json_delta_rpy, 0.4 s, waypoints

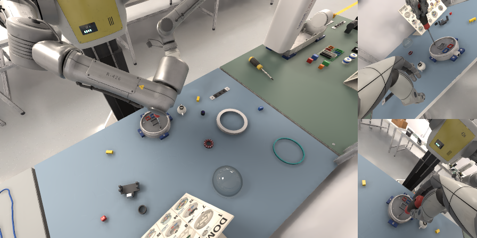R 593 1 199, -1 -1 -100, -100 -5 1, 26, tips 15 28 134, 25 69 135, 7 71 135, -11 65 132. L 432 192 94, 0 0 -100, -98 20 0, 42, tips 14 -22 134, 26 -80 135, 7 -80 135, -11 -44 71. Base. Camera 1014 -154 705, -50 31 -81, 57 82 -4

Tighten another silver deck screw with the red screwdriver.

{"right": {"position": {"x": 0.0, "y": -0.6, "z": -0.9}, "rotation": {"roll": 0.1, "pitch": -0.1, "yaw": -11.8}, "grip": 0.11, "thumb": {"thumb_x": -6.0, "thumb_y": 19.0, "thumb_z": -5.0}, "index": {"index_x": -1.6, "index_y": -11.0, "index_z": -3.1}, "middle": {"middle_x": -0.1, "middle_y": -5.1, "middle_z": -1.4}}, "left": {"thumb": {"thumb_x": 0.1, "thumb_y": 0.0, "thumb_z": 0.0}, "index": {"index_x": 0.0, "index_y": 0.5, "index_z": -0.1}, "middle": {"middle_x": 0.0, "middle_y": 0.5, "middle_z": -0.1}, "ring": {"ring_x": 0.0, "ring_y": 0.0, "ring_z": 0.1}}, "base": {"forward": 0.0, "left": 0.1, "turn_left": 0.0}}
